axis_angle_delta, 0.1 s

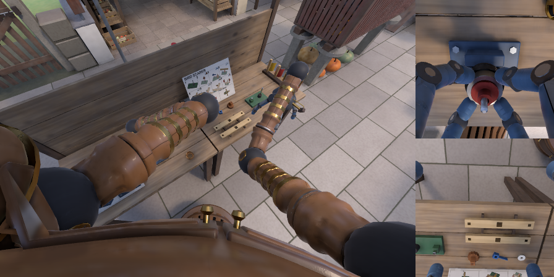R 718 -268 331, 0 0 -100, 0 100 0, 195, tips 0 -110 179, 109 0 179, 0 109 179, -109 0 179. L 476 431 116, 0 0 -100, 100 -2 0, 43, tips 0 32 179, 32 0 179, -1 -31 179, -31 0 178. Base. Camera 104 11 1057, 48 8 -87, 16 -99 0

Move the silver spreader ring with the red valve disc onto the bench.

right position: 0.0 0.0 0.0; thumb: 0.0 0.0 0.0; middle: 0.0 0.0 0.0
left position: 0.0 0.0 0.9; gripper: 2.9; thumb: 0.0 -0.9 -0.4; index: -1.5 0.0 -0.7; middle: 0.1 1.5 -0.7; ring: 1.2 0.0 -0.5
base: 0.0 0.0 0.0
